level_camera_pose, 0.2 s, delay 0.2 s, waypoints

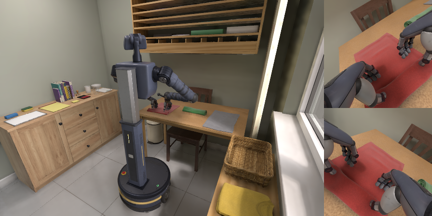R 12 711 1657, -25 97 -2, 34 11 94, 40, tips 15 19 125, 21 74 125, 4 75 125, -12 75 121, -27 77 109. L -105 710 1723, 11 97 -23, -64 -11 -76, 40, tips 15 -19 124, 21 -74 125, 4 -74 126, -13 -75 121, -28 -77 109. Base. Camera 788, -1 39 92, 100 3 0
R503678664475597498534511594040t500500500i500500500m500500500r500500500l500500500 L474678681511597477436489424040t500500500i500500500m500500500r500500500l500500500 B500500500

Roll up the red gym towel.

R502673662478597503534505594040i500501501m500499500l500499500 L473673678514597482436495423041t500501500i500499501m500501500
